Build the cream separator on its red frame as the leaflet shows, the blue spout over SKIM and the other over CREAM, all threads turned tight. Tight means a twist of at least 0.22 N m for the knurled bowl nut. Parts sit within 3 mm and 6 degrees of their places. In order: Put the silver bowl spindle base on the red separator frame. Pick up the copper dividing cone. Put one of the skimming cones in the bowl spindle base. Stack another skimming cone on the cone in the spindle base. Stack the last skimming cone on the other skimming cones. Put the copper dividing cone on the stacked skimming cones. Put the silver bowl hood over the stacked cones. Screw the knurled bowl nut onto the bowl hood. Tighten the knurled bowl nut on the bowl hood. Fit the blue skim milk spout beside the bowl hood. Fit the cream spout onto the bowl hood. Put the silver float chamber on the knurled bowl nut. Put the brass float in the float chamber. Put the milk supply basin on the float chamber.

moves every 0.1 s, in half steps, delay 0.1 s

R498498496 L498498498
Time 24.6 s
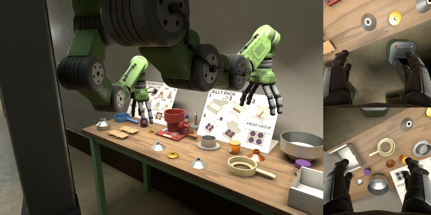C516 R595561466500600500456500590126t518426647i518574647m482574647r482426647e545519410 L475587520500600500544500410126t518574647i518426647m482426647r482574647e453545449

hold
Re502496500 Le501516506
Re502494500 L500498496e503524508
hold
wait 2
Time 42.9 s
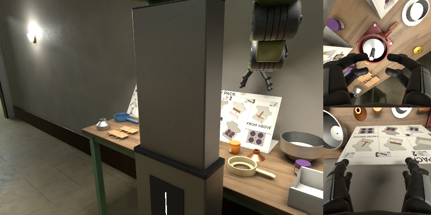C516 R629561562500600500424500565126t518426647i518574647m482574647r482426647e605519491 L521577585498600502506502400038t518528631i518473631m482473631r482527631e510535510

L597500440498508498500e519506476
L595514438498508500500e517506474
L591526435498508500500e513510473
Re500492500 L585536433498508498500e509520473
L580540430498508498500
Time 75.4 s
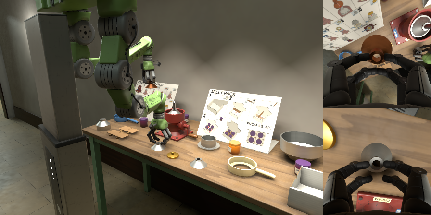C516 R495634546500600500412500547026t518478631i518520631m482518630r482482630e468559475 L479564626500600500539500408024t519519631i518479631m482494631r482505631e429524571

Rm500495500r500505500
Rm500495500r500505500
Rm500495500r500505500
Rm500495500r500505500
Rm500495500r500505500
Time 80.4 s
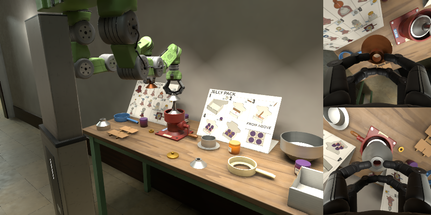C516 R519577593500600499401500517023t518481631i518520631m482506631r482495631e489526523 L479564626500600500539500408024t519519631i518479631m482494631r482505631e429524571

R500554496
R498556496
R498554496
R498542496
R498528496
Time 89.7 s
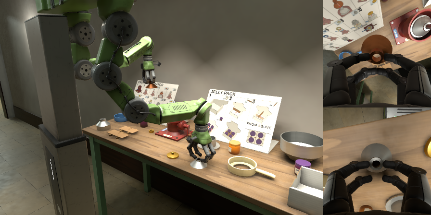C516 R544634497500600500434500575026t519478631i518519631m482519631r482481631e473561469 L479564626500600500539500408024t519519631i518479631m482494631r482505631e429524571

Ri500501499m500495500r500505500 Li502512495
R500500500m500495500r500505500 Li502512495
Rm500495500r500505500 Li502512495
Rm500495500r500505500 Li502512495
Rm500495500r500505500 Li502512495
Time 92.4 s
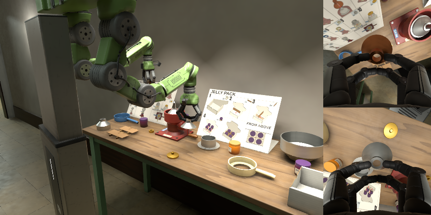C516 R535597531501600500408501540022t518481632i518519631m482506630r482494630e479549479 L479564626500600500539500408024t519519631i518479631m482494631r482505631e429524571

R478442578502462502500 Li502512495
R478442578502462502500 Li502512495
R478442580500462500500 Li502512495
R475442586500462500500 Li502512495
R472446592502462500500 Li502512495
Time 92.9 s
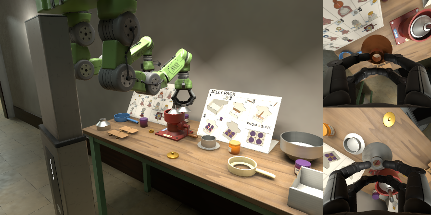C516 R528581555501600499400501501022t518481632i518519631m482506630r482494630e485540493 L479564626500600500539500408024t519519631i518479631m482494631r482505631e429524571

R470458595502464500500e513454572 Li502512495
R469470599502468500500e510456573 Li502512495
R469488599502474500500 Li502512495
R470506595502480500500 Li502512495
R476514580 Li502512495
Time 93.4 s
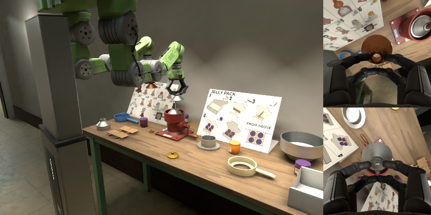C516 R521573581500600499404500473022t518481632i518519631m482506630r482494630e488529512 L479564626500600500539500408024t519519631i518479631m482494631r482505631e429524571

R482514558502496498500 Li502512495
R488510535 Li502512495
R494504515 Li502512495
R498502502 Li502512495
Li502512495
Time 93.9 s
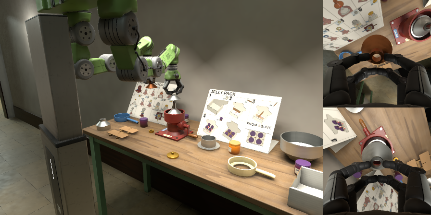C516 R517576593501600499405500469022t518481632i518519631m482506630r482494630e488526522 L479564626500600500539500408024t519519631i518479631m482494631r482505631e429524571

Rt501510495i499487493r500511494 Li502512495
Ri499487493 Li502512495
Ri499487494 Li502512495
Ri499487494 Li502512495
Ri499487494m500489494 Li502512495
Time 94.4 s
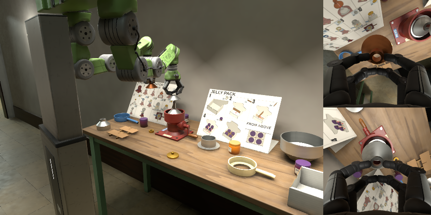C516 R517576593501600500405501469022t519481632i518519631m482506630r482494630e488526522 L479564626500600500539500408024t519519631i518479631m482494631r482505631e429524571

Ri499487493 Li502512495
Ri499486493 Li502512495
Ri499486493 Li502512495
Ri499486493 Li502512495
Ri499486493 Li502512495
Ri499486493 Li502512495
R500498496i499486493 Li502512495
Ri499486493 Li502512495
Ri499486493 Li502512495
Ri499486493 Li502512495
Ri499486493 Li502512495
R499500494508500503500i499486493 Li503512495
R499504492523500506500i499486493 Li503512495
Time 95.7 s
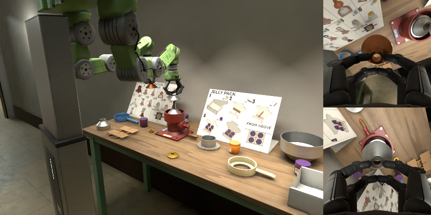C516 R517576593501600500405501470022t519481632i518519632m482506631r482494631e488526522 L479564626500600500539500408024t519519631i518479631m482494631r482505631e429524571

R501520492525500507500i499486493 Li503512495
R501538492516500504500i499486493 Li503512495
R500552496506500501500i499486493 Li503512495
R498558498i499486493 Li503512495
R498550500i499486493 Li503512495
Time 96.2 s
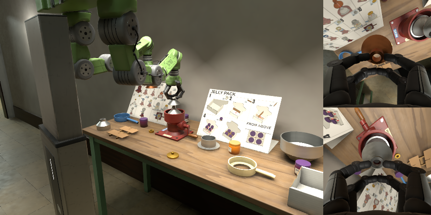C516 R517584592497599514405501470022t519481632i518519632m482506631r482494631e487535515 L479564625500600500539500408024t519519631i518479631m482494631r482505631e429524571

R498538498i499486493 Li503512495
R498524496i499486493 Li503512495
R498516496i499486493 Li503512495
R498510496 Li503512495
Li503512495
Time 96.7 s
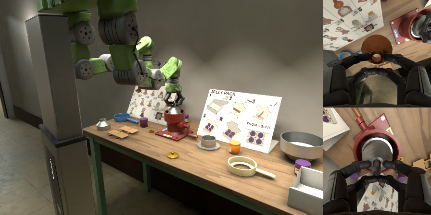C516 R517593593497599514405501470022t519481632i518519632m482506631r482494631e487539514 L479564626500600500539500408024t519519631i518479631m482494631r482505631e429524571

Li503512495
Li503512495
Li503512495
Li503512495
Li503512494
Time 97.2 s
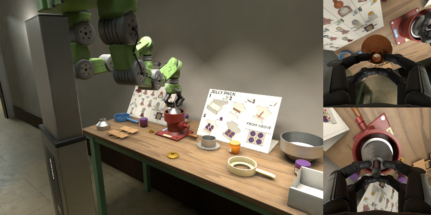C516 R517594593497599514405501470022t519481632i518519632m482506631r482494631e487539514 L479564626500600500539500408024t519519631i518479631m482494631r482505631e429524571

Rt500505498i499493497m500494497r500506497 Li503512494
R500500498t500501500i500499500m500499500r500501500 Li503512495
Rt500499500i500501500m500501500r500499500 Li503512495
Rt500498500i500502500m500502500r500498500 Li503512495
R498488496t500497500i500503500m500502499r500498499 L505500488i503512495
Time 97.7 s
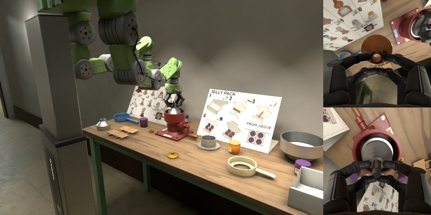C516 R517594593497599514405501470023t519481632i518520632m482507631r482493631e487539514 L479564626500600500539500408024t519519631i518479631m482494631r482505631e429524571

R498468496t500495499i500506499m500510499r500490499 L519504476500504500500i503512495
R501442492t500492499i500510499m500517500r500483500 L534508459500510500500i503512495
R506420483500498500500t500488500i500514505m500521500r500479500 L548514443500516500500i503512495
R512422459498490498500t500488506i500513511m500521506r500480506 L560518430500522500500i503512495
R524444428496478496500t500486513i500517514m500516511r500484511 L566520424500528500500i503512495
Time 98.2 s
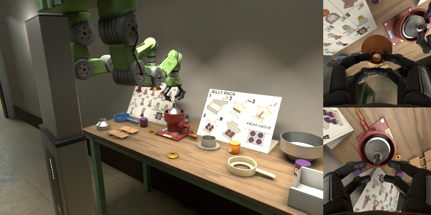C516 R518581591497599514405502468048t519469632i518533635m482526631r482474631e487536513 L487566617500600500531500405024t519519631i518479631m482494631r482505631e431525568

R532474407492470495500t499484513i500517509m500518514r500482514 L566520424500532500500i503512495
R534496403490466497500t499483508i500518505m500517510r500483510 L566520422500532498500i503512495
R534512407490464497500t500483503i500518502m500518505r500482505e504504476 L564520426500528498500i503512495e532518481
R530522409490462495500t500483500i500518500m500518501r500482501e504500478 L562520430500524498500i503512495e534518483
R523532410492462495500t500482500i500516500m500518500r500482500 L554518441500518498500i503512495
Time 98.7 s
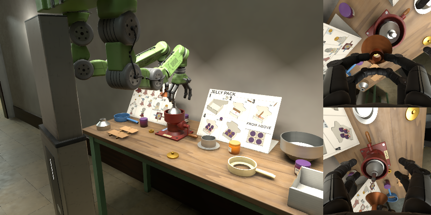C516 R526578568498600508418503443103t518442647i518561647m482555647r482445647e487537502 L505572598500600500504500400024t519519631i518479631m482494631r482505631e438528562

R515542411492464495500t500488500i500510499m500516499r500484499 L539514454500510498500i503512495
R511550411492466497500t500493500m500510500r500490500 L523508468i503512495
R509552412492470497500 L512502481498502500500i503512495
R506546424494478497500 L505500490i503512495
R502538440496488500500 L502500496500500498500i503512495
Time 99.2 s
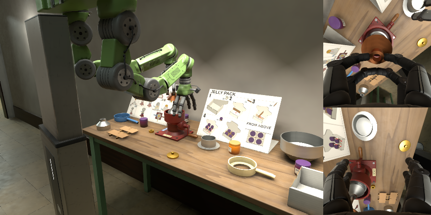C516 R530588547500600502438501422126t518426647i518574646m482574647r482426647e483545488 L513575589500600500497500400024t519519631i518479631m482494631r482505631e444529560

R502526458 Li503512495
R501514476 Li503512495
R499506490 Li503512495
Li503512495
Li503512495
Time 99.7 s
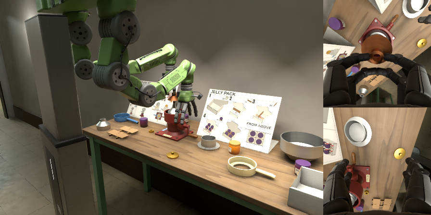C516 R531595537500600501442500419126t518426647i518574646m482574647r482426647e480549482 L514576589500600500497500400024t519519631i518479631m482494631r482505631e444529559

Li503512495
Li503512495
Li503512495
Li503512495
Li503512495
Li503512495
R498500500 L496498500i503512495
Li503512494
Li503512494
R498498500 L498496500i503512495
Li503512495
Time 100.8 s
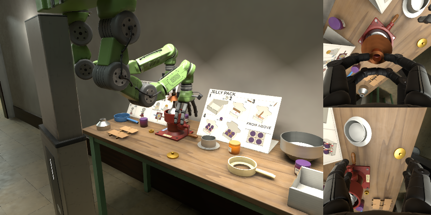C516 R531595538500600500442500419126t518426647i518574646m482574647r482426647e480550482 L514576589500600500497500400024t519519631i518479631m482494631r482505631e444529559

L498500500i503512495
L498516498i503512495
L498530498i503512495
L498542498i503512495
L498546498i503512495
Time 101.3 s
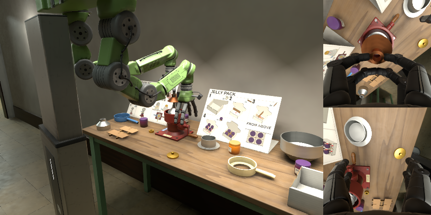C516 R531595538500600500442500419126t518426647i518574646m482574647r482426647e480549482 L514579589500600500497500400024t519519631i518479631m482494631r482505631e443531559

L498546498i503512495
L498540500i503512495
L498528500i503512495
L498520500i503512495
L498512498i503512495
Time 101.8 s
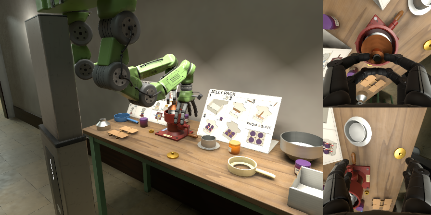C516 R531595538500600500442500419126t518426647i518574646m482574647r482426647e480549482 L514590589500600500497500400024t519519631i518479631m482494631r482505631e443536559

L498508498i503512495
L498504500i503512494
Li503512494
Li503512495
Li503512495
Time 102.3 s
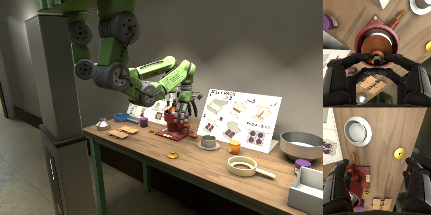C516 R531595538500600500442500419126t518426647i518574646m482574647r482426647e480549482 L514592589500600500497500400024t519519631i518479631m482494631r482505631e443537559

Li503512495
Li503512495
Lt500494497i502509496m500509495r500491495
L498500498t500498499i501503499m500503498r500497498
Lt500501500i500499500m500499500r500501500
Lt500501500i500499500
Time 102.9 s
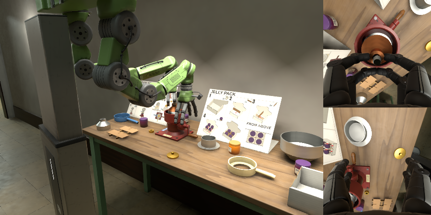C516 R531595538500600500442500419126t518426647i518574646m482574647r482426647e480549482 L514592589500600500497500400024t519519631i518479631m482494631r482505631e442537559

L498496500t500502500i500499500m500498500r500502500
L498478500t500502500i500498500m500498500r500502500
L494456499t500505500i500495500m500493500r500507500
L481434504t500509500i500490501m500483500r500517500
L465424510500496500500m500483499r500518499
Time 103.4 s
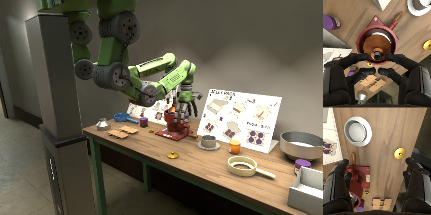C516 R531595538500600500442500419126t518426647i518574646m482574647r482426647e480549482 L513587589501600500497500400034t519524631i518474631m482488631r482511631e442535559

L435440521500488500500t500502500i500496499e464484500
L408468531500482502500i500501499e444500498
L396494535500478502500t500498499i500503499r500502500
L396510537498474502500i500504499
L398526538498472502500
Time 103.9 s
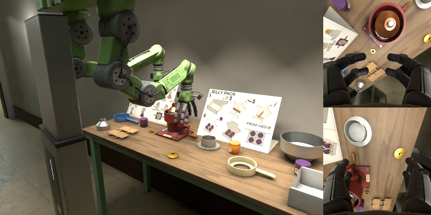C516 R531595538500600500442500419126t518426647i518574646m482574647r482426647e480549482 L494577596501600501511501401042t519528631i518470631m482473630r482527630e430533558

L400534538500470502500e443528486
Re502502502 L402540536500468502500e448534482
Re502498502 L404542534500466502500i500501500e452530481
Re500494500 L404542534500466502500e456524479
L402544534502466502500
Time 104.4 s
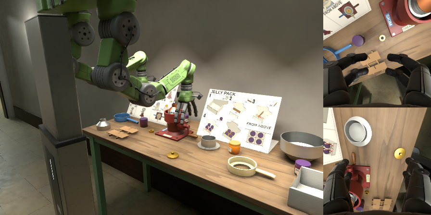C516 R531595538500600500442500419126t518426647i518574646m482574647r482426647e480549482 L468586605501600500538499408039t519528630i518472630m482473630r482527630e415539553

L402542532502466502500
L402538530502466502500
L401536528500466502500
L401534524500468500500
L498498498500500500500
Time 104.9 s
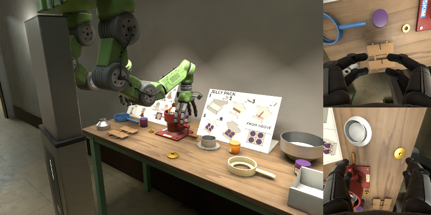C516 R531595538500600500442500419126t518426647i518574646m482574647r482426647e480549482 L445596613500600500563499422039t519528630i518473630m482473630r482527630e406544547

hold
hold
hold
hold
L496500500
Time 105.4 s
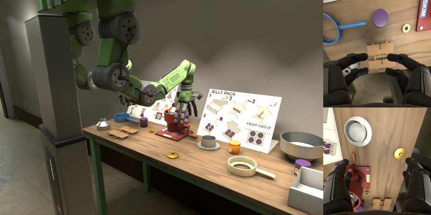C516 R531595538500600500442500419126t518426647i518574646m482574647r482426647e480549482 L445596613500600499563499422039t519528630i518473630m482473630r482527630e406544547

L483508506500498500500t500499500i500502500m500502500r500498500
L465516512500494500500t500496499i500506498m500506498r500494498
L444524520500484500500t500499500i500502500m500502500r500498500
L427530525502476500500t500500501i500499501m500499501r500501501
L419532526502470500500
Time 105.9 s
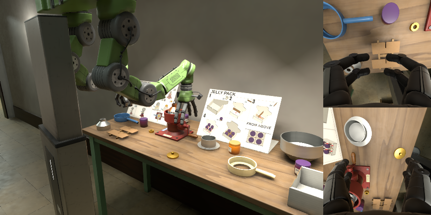C516 R531595538500600500442500419126t518426647i518574646m482574647r482426647e480549482 L438599616501600499567499426033t519525630i518476629m482477629r482523630e405545547

L417528524502466500500e494518497
L498498498500500500500
hold
hold
hold
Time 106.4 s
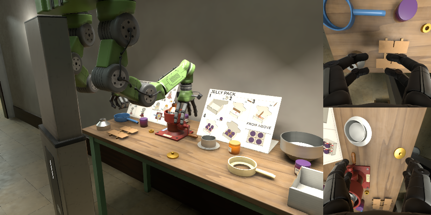C516 R531595538500600500442500419126t518426647i518574646m482574647r482426647e480549482 L429603618501600499575499433036t519526631i518474631m482474631r482526631e404547546

hold
hold
L496500500
L479504506500496500500
L455512511500490500500
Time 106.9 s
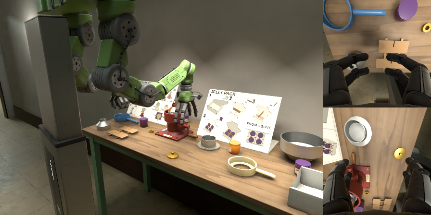C516 R531595538500600500442500419126t518426647i518574646m482574647r482426647e480549482 L429603619501600499575499433036t519526631i518474631m482474631r482526631e404547546

L428518517500484500500
L408522516502480500500
L398520513502478502500
L498498498500500500500
L500500496
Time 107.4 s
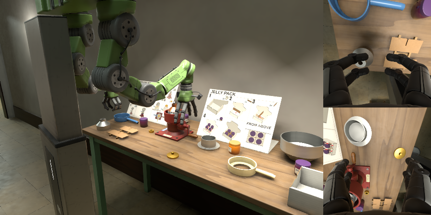C516 R531595538500600500442500419126t518426647i518574646m482574647r482426647e480549482 L417606622501600499580499441036t519526631i518474631m482474631r482526631e404548546

hold
hold
hold
hold
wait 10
L503502514e502490516
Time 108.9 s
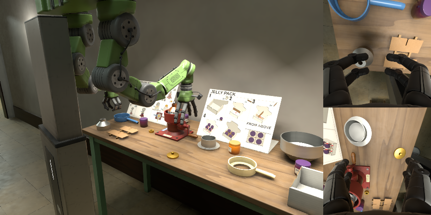C516 R531595538500600500442500419126t518426647i518574646m482574647r482426647e480549482 L417606622501600499580499441036t519526631i518474631m482474631r482526631e404548546

L507504533
L507506545
L507504549
L507504549502500502500
L507504547
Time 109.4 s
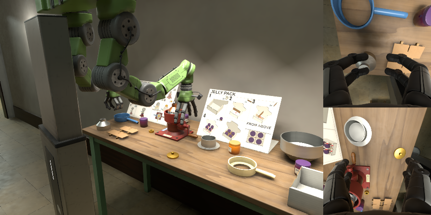C516 R531595538500600500442500419126t518426647i518574646m482574647r482426647e480549482 L418607630501600499580498441036t519526631i518474631m482474631r482526631e405547555

L508504543
L508502541
L505500529
L503500514
L502500504
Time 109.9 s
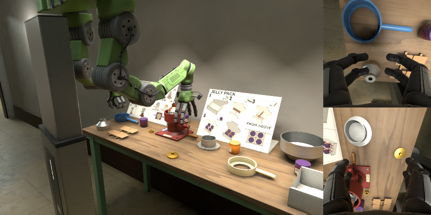C516 R531595538500600500442500419126t518426647i518574646m482574647r482426647e480549482 L420609641500600499580499441036t519526631i518474631m482474631r482526631e407547566

L500498500
hold
hold
hold
hold
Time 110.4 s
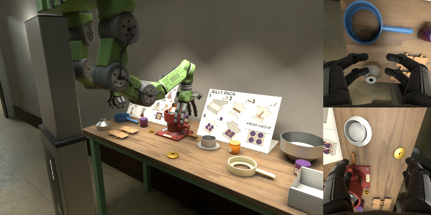C516 R531595538500600500442500419126t518426647i518574646m482574647r482426647e480549482 L420609643500600500580500441036t519526631i518474631m482474631r482526631e407547567

hold
L502498496
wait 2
L498498498
hold
R488502499500496500500t500505500i500494501m500494500r500505500
R468506501500492500500t500511500i500488501m500489500r500511500
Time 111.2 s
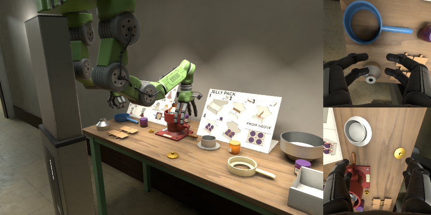C516 R531595538500600500442500419126t518426647i518574646m482574647r482426647e480549482 L421609643500600500580500441036t519526631i518474631m482474631r482526631e407547567

R443510502500482500500t500511500i500488500m500489500r500511500
R427514504500472500500t500509499i500490499m500490499r500510499
R419516506500464500500t500506499i500490499m500490499r500510499
R417516505500462500500t500505500i500489500m500490500r500510500
R423516506502466502500t500506500i500488500m500488500r500512500
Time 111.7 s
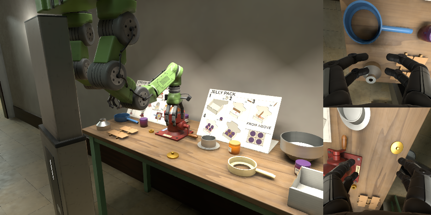C516 R514598539501600500462500408097t518442646i518555647m482555647r482444647e473551477 L420609643500600500580500441036t519526631i518474631m482474631r482526631e407547567

R433514505502476502500t500507500i500488497m500488498r500512498
R449510503500486502500t500508500i500488492m500488493r500512494
R470504501t500508500i500487486m500488487r500512487
R486502499t500508497i500489487m500488486r500512486
Rt500509494i500490492m500489491r500510491
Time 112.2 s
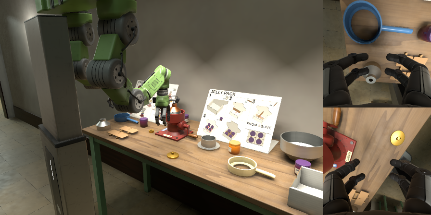C516 R501601541500600500477500403068t518452647i518536639m482537640r482462640e468553473 L421609643500600500580500441036t519526631i518474631m482474631r482526631e407547567

Rt500509490i500497497m500497496r500503496
Rt500512487i500496499m500497499r500502499
Rt500511491m500497500r500503500
Rt500508495
Rt500498504i500497499m500497499r500504499
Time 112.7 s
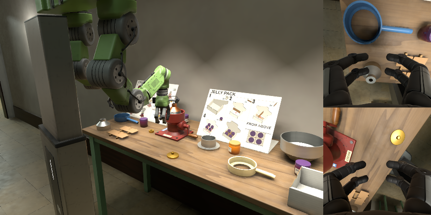C516 R501601541500600500477500403040t518471632i518527630m482527631r482472631e468553472 L421609643500600500580500441036t519526631i518474631m482474631r482526631e407547567

Rt500494503i500499500m500499500r500501500
R500498496t500500498
hold
Rt500504497
R500500498t500503499
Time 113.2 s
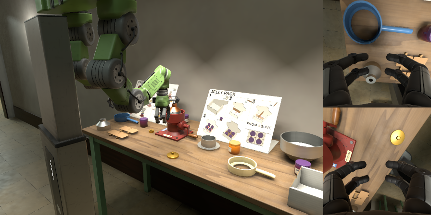C516 R501601540500600500477500403038t518471631i518525630m482526631r482474631e468553472 L421609643500600500580500441036t519526631i518474631m482474631r482526631e407547567

Rt500503500 B500501501
B498507506
B493519515
B488533525
R487496505500498498500 B484543533
B482549538
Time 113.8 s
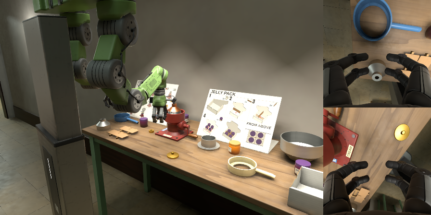C516 R494601547499600501480500402035t518474631i518525630m482526631r482474631e462553478 L410608646499600500583501444036t519526631i518474631m482474631r482526631e398547570

B481551539
B483549537
B486541532
B489530524
B494516513
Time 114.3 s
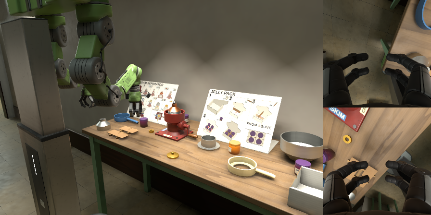C516 R460601571500600500495500400035t518474631i518525630m482526631r482474631e440553497 L363609658501600499590499455036t519526631i518474631m482474631r482526631e364547580

hold
hold
hold
hold
hold
